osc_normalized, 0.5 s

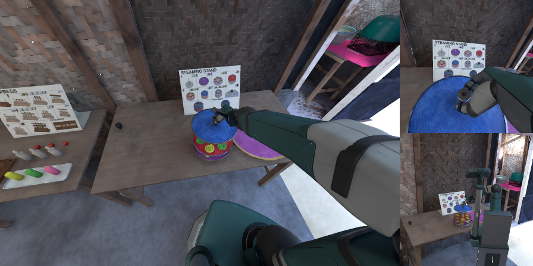R 432 313 244, -1 53 -85, 100 2 0, 24, tips 15 26 124, 21 66 125, 4 65 125. Base. Head 24 53. Camera 8 204 708, 55 25 -80, 41 -91 0

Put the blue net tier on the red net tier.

[0.002, -0.002, -0.065, -0.013, 0.003, 0.001, 0.80, 0.000, 0.000, 0.000, 0.000, 0.000, 0.000, 0.000, 0.000, 0.000, 0.000, 0.000, 0.000, 0.000, 0.000]
